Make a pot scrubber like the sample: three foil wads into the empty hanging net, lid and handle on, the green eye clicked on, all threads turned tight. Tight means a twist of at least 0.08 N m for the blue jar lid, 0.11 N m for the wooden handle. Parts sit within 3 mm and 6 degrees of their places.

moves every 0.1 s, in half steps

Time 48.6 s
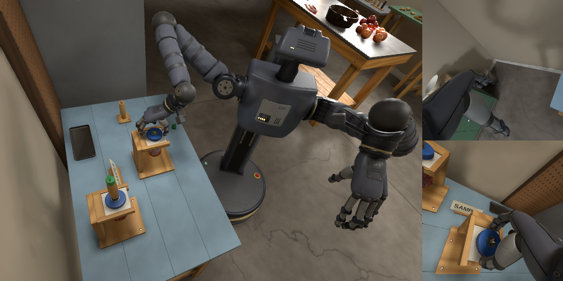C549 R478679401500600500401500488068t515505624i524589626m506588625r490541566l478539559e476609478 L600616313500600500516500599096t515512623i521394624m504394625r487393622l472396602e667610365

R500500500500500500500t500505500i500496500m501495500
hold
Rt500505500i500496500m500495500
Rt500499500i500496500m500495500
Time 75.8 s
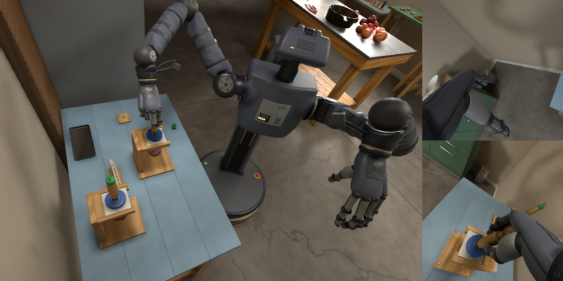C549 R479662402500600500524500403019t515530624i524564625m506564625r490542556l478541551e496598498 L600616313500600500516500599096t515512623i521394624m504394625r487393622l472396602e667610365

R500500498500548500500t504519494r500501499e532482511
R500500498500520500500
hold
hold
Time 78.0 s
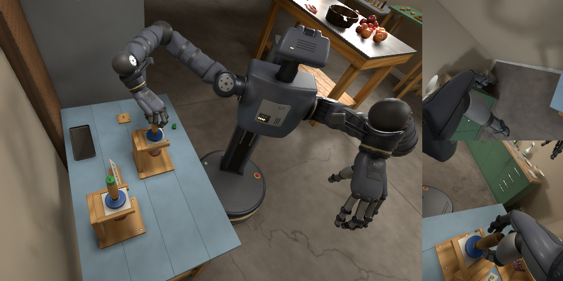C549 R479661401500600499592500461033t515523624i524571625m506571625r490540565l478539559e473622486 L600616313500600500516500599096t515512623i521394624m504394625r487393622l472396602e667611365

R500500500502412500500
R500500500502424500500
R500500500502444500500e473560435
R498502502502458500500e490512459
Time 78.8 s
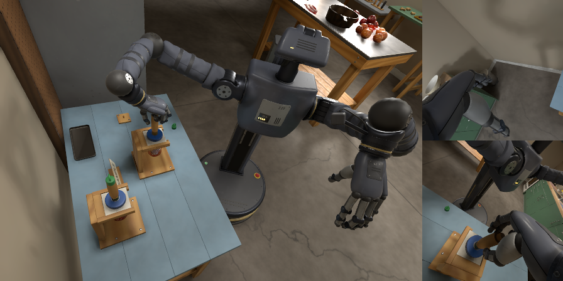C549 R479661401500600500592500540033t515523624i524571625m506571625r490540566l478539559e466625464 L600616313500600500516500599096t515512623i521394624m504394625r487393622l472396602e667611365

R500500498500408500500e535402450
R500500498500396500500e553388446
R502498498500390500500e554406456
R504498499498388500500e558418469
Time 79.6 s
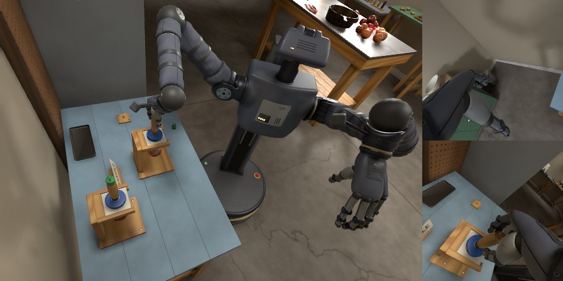C549 R479661401500600500446500584033t515523624i524571625m506571625r490540566l478539559e484593454 L600616313500600500516500599096t515512623i521394624m504394625r487393622l472396602e666611365

R500500502500390498500e498506565
R502500502500390500500e491520580
R500502500500390500500e489532592
R500502500500404500500
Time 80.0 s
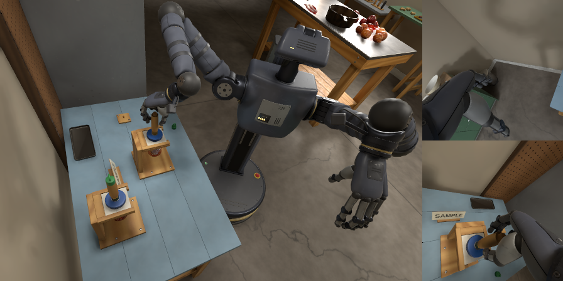C549 R479661401501600500403501525033t515523624i524571625m506571625r490540566l478539559e482597471 L600616313500600500516500599096t515512623i521394624m504394625r487393622l472396602e667611365

R500502500500424500500
R500502500500454500500
hold
R502500498500498502500
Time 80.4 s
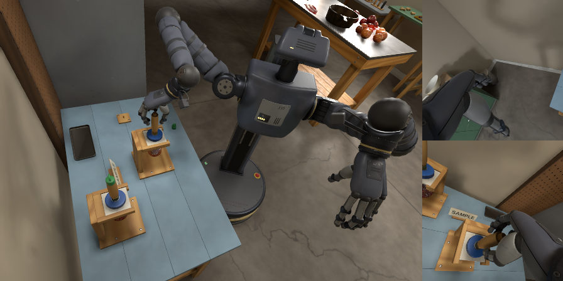C549 R479662401501600500401501487033t515523624i524571625m506571625r490540566l478539559e479606482 L600616313500600500516500599096t515512623i521394624m504394625r487393622l472396602e667611365

hold
hold
hold
hold
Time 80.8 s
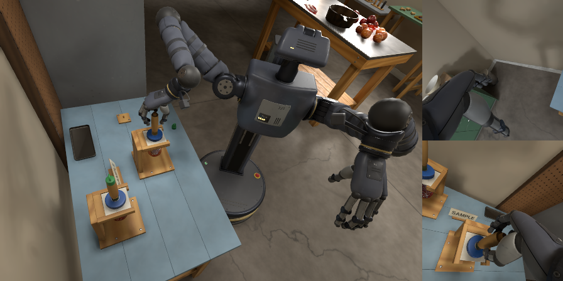C549 R479662401500600500401500487033t515523624i524571625m506571625r490540566l478539559e479606481 L600616313500600500516500599096t515512623i521394624m504394625r487393622l472396602e667611365

Rt500504500i500496500m500496500
hold
Rt500504500
Rt500503500i500496500m500496500
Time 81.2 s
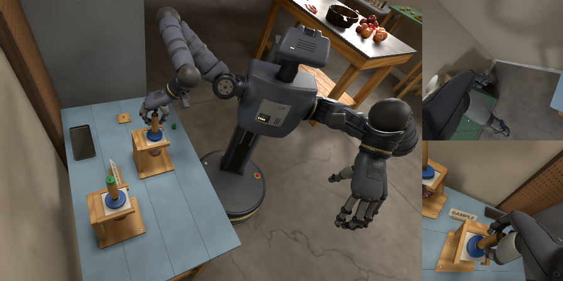C549 R479662401500600500401500487025t515527624i524567625m506567625r490540566l478539559e479606481 L600616313500600500516500599096t515512623i521394624m504394625r487393622l472396602e667611365

Rt500503500
Rt500503500i500496500m500496500
Rt500499500i500496500m500501500
Rt500498500i500496500
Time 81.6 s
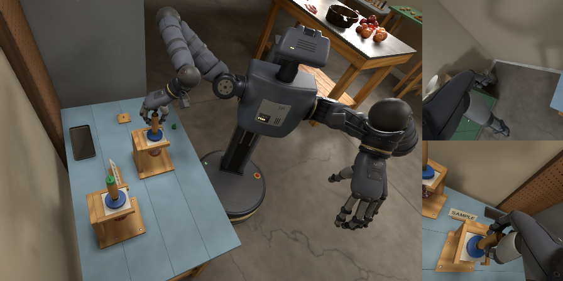C549 R479662401500600500401500487022t515528624i524564625m506566625r490540566l478539559e479606481 L600616313500600500516500599096t515512623i521394624m504394625r487393622l472396602e667611365

Rt500503500i499500500m500498500
Rt501511498i499497499m500494499r500500499l501500499
Rt501514497i499496498m500493498r500500497l501500497
Ri499494498
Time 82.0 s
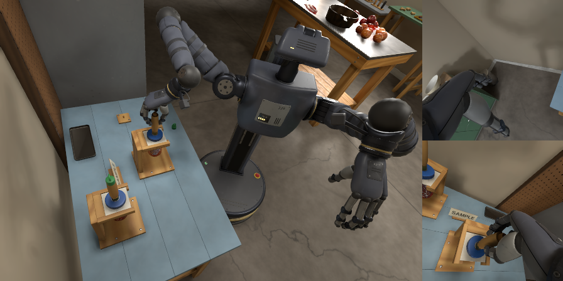C549 R479662401500600500401500487020t515529624i524563625m506565625r490540564l479540558e479606481 L600616313500600500516500599096t515512623i521394624m504394625r487393622l472396602e667611365

R500500502500510500500t501513496i499494498m499493497r500500497
R500498502500534498500t501513496r500500497l500500498e511468468
R500498500500560498500t501514496l501500498
R500500498500584500500i499493498r500500497l501501498
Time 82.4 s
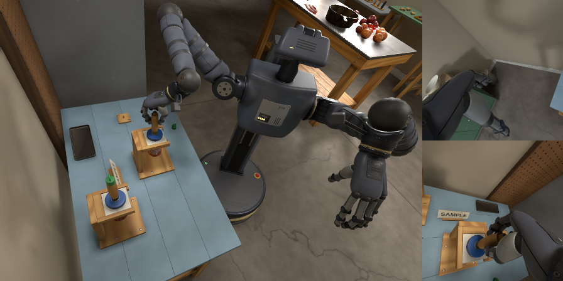C549 R479662401501600500402501521019t515529624i524563625m506565625r491540561l479540555e481600475 L600616313500600500516500599096t515512623i521394624m504394625r487393622l472396602e667611365

R500500498502598500500m500492497r500500497l500501498
R500500498502602500500t501516495i499492498l500500498e531452415
R500500500500602500500t502518494m500491496r499501498l500500498
R500500500498602500500m500490496l500501498
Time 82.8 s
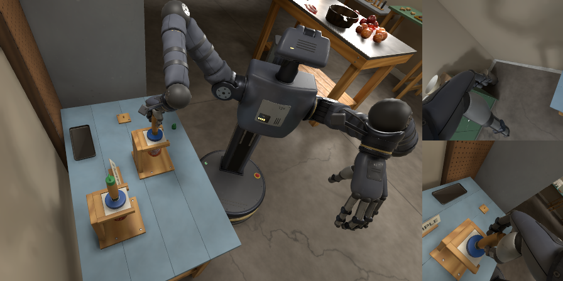C549 R479662401500600500446500584019t515530624i524562625m506565625r490540558l479540553e487590456 L600616313500600500516500599096t515512623i521394624m504394625r487393622l472396602e667611365

R500500500500602500500
R500500500500602500500i498491497r500501499e497504467
R500502500500602500500e483516484
R500502502500602500500
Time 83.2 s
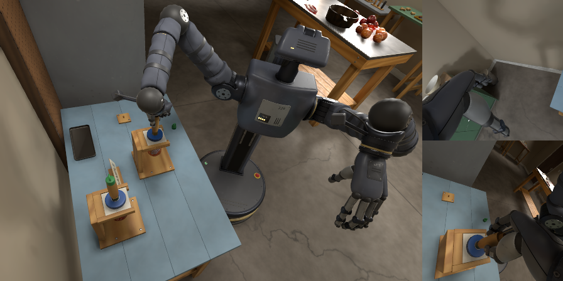C549 R479662401500600501522499598019t515530624i524562625m506565625r490541557l478541552e487590448 L600616313500600500516500599096t515512623i521394624m504394625r487393622l472396602e667611365

R500502502498602500500i499492497r500501499
R502500500498602500500e482518529
R502500500500602500500
R500502502500602500500e491510549
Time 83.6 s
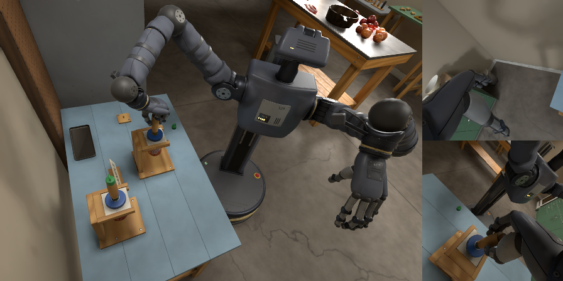C549 R479662401500600500585500553019t515530624i524562625m506565625r490542556l478541551e484593453 L600616313500600500516500599096t515512623i521394624m504394625r487393622l472396602e667611365

R500502500500602500500e490514567
R500502500500602500500
R500502500500602500500e511504580
R500500500500602500500e510516594
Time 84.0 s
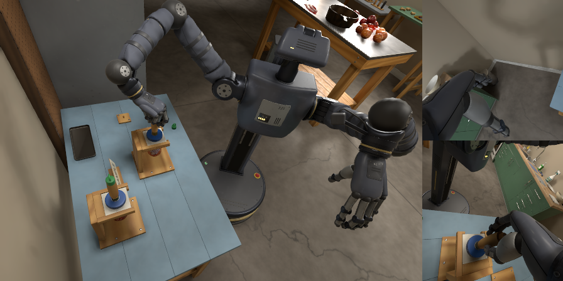C549 R479662401500600500597500477019t515530624i524562625m506565625r490542556l478541551e485594469 L600616313500600500516500599096t515512623i521394624m504394625r487393622l472396602e667611365

R500502500500602500500e518518598
R500502500500602500500e529516596
R500502500500602502500e536514590
R500502498500602502500e543506577
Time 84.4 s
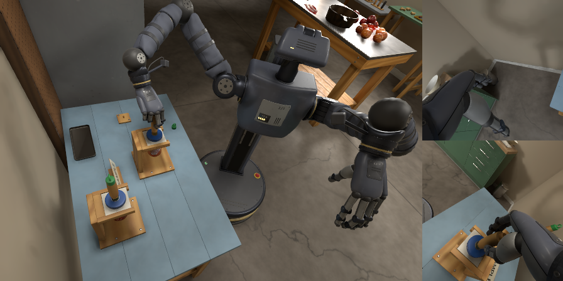C549 R479662402500600500553500415019t515530624i524562625m506564625r490542556l478541551e490598489 L600616313500600500516500599096t515512623i521394624m504394625r487393622l472396602e666611365

R500500498500596500500e549494556
R500500498500580500500t500518494i498492498r500501499e548482533
R500500498500556500500e538480514
R498500498498528500500
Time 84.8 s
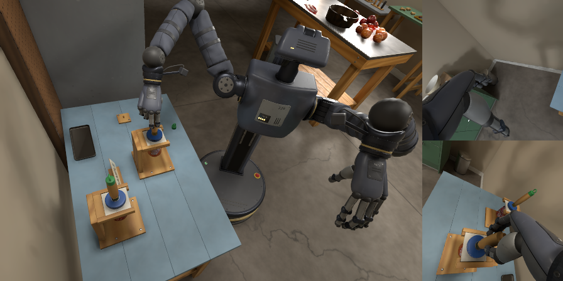C549 R479662401500600500503500400019t514529624i524562625m506564625r490543556l478541551e500595498 L600616313500600500516500599096t515512623i521394624m504394625r487393622l472396602e667611365

R498500500
hold
hold
Rt501511497i499495499m500494498
Rt500502500i500499500m500499500
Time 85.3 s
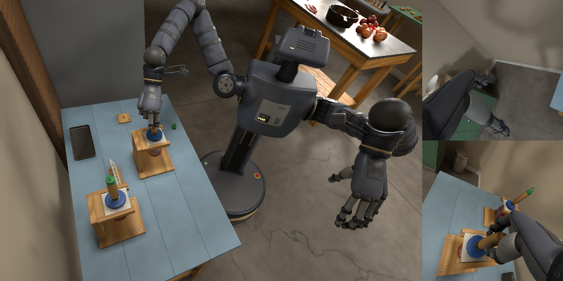C549 R479662401500600500502500400019t514529624i524562625m506565625r490543556l478541551e501594498 L600616313500600500516500599096t515512623i521394624m504394625r487393622l472396602e666611365

Rt500499500i500501500m500501500
Rt500498500i500503500m500503500
Rt500497500i500504500m500504500
Rt500495500i500506500m500505500r500499501l500499501
Ri500505500r500499502l500499504
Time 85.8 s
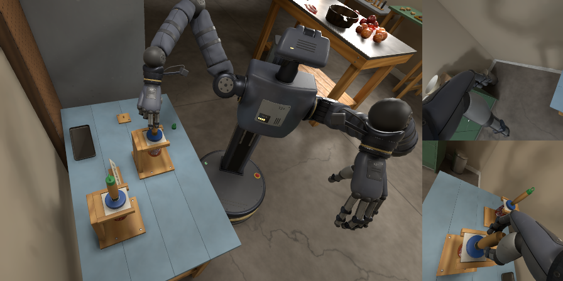C549 R479662401500600500502500400028t514525624i524567625m506569625r490543556l478541551e501594498 L600616313500600500516500599096t515512623i521394624m504394625r487393622l472396602e666611365

Ri500504500r500499505l500499503
Rt501499500r500499504l501499506
Rr500499507
R500500500500490500500r500499505l501499504
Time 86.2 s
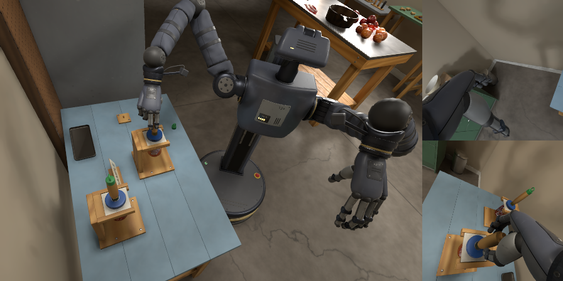C549 R479662401500600500502500400033t515523624i524571625m506571625r490541562l479539557e501594498 L600616313500600500516500599096t515512623i521394624m504394625r487393622l472396602e666611365

R500498500500464500500r500499504l500500502
R500498500500434500500l500500501
R498498500500408500500
R496498499502394500500
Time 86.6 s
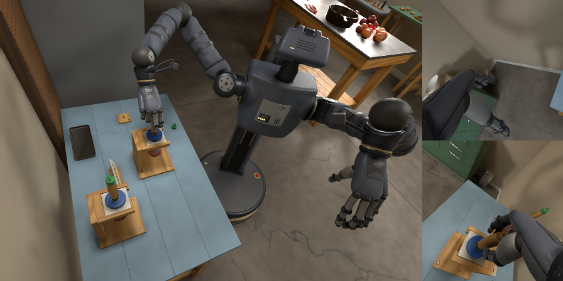C549 R479662402500600500547500412034t515522624i524571625m506571625r490540565l479539559e486609497 L600616313500600500516500599096t515512623i521394624m504394625r487393622l472396602e667611365

R498498500502390500500e409584427
R502498498500392500500
R502500500500402500500
R500500500502412500500
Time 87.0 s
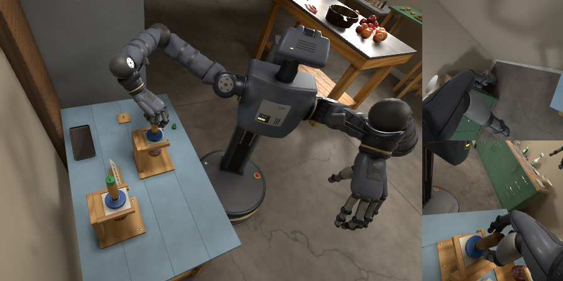C549 R479661401500600499596500473034t515522624i524571625m506571625r490540565l479539559e470625480 L600616313500600500516500599096t515512623i521394624m504394625r487393622l472396602e667611365

R500500500502424500500
R498500502502440500500e480532442
R498500502502450500500e499472465
R504500501500452500500e512434474
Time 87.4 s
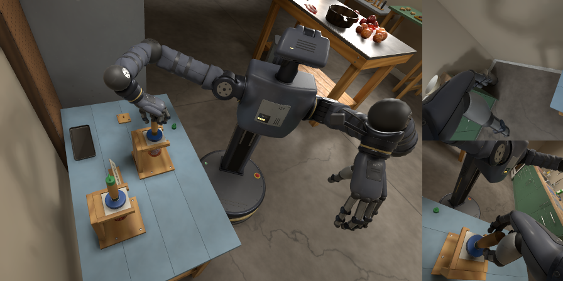C549 R478662401500600500597500523034t515522624i524571625m506571625r490540565l479539559e465631467 L600616313500600500516500599096t515512623i521394624m504394625r487393622l472396602e667610365

R504498501500444500500e519420467
R502498500500420502500e535398452
R500500498500398502500e552380440
R503500497500388500500e566382439
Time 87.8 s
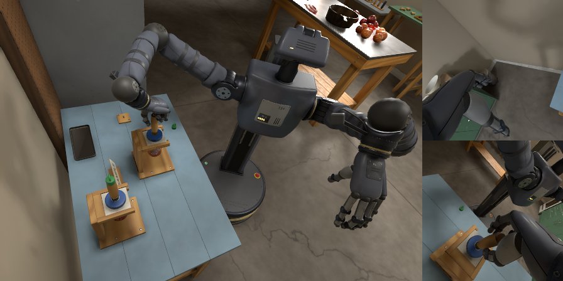C549 R478661402499600500568501573034t515522624i524571625m506571625r490540565l479539559e472609457 L600616313500600500516500599096t515512623i521394624m504394625r487393622l472396602e666611365

R502500498500388498500e572398452
R502500502500388498500e548440478
R502498502498388500500e524470503
R498500502498388500500e515482524
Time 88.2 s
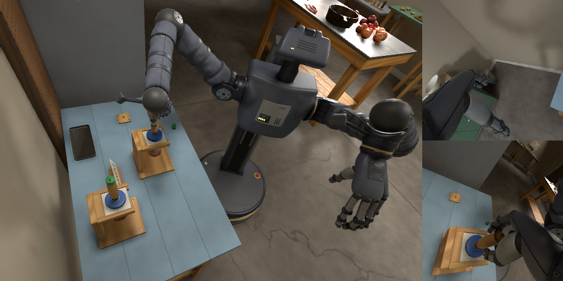C549 R479661401500600500488500599034t515522624i524571625m506571625r490540565l479539559e483594452 L600616313500600500516500599096t515512623i521394624m504394625r487393622l472396602e667611365

R500500502500388500500
R502500500500388500500e503498554
R502500498500390500500e497508569
R502500500500390500500e488528583
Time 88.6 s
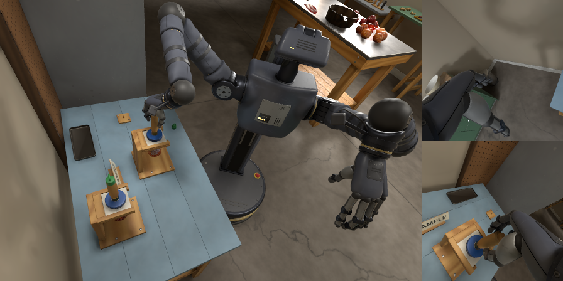C549 R479662401500600500417500556034t515522624i524571625m506571625r490540565l479539559e483594463 L600616313500600500516500599096t515512623i521394624m504394625r487393622l472396602e667611365

R500502502500394500500e492536592
R498502502500412500500
R500500500500436500500
R502500498500466502500
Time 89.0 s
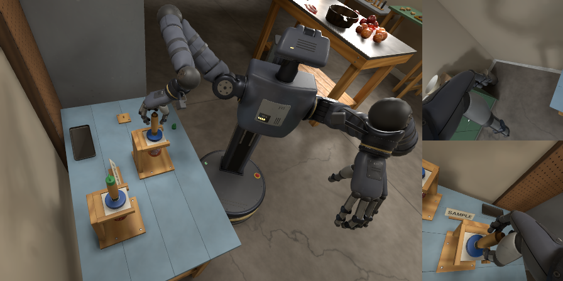C549 R479662402501600500400501492034t515522624i524571625m506571625r490540565l479539559e480604481 L600616313500600500516500599096t515512623i521394624m504394625r487393622l472396602e667611365

hold
R500500500
hold
Rt500504500i500495500m500495500
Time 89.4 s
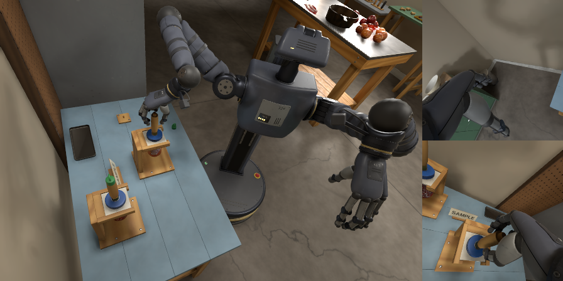C549 R479662401500600500401500487034t515522624i524571625m506571625r490540565l479539559e480605482 L600616313500600500516500599096t515512623i521394624m504394625r487393622l472396602e667611365

hold
Rt500504500i500495500m500495500
Rt500503500i500495500m500495500
Rt500503500i500495500m500495500
